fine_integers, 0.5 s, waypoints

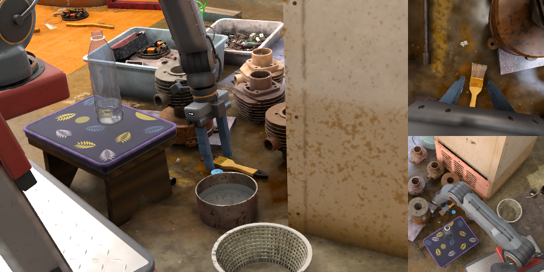R 764 177 18, 3 -15 -99, 97 24 -1, 66. Camera -166 -1045 898, 52 71 -47, 78 -62 -8
76410,17679,1842,18653,23808,-1462,6619

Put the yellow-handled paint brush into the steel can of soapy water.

76407,17667,1352,18652,23804,-1447,6619
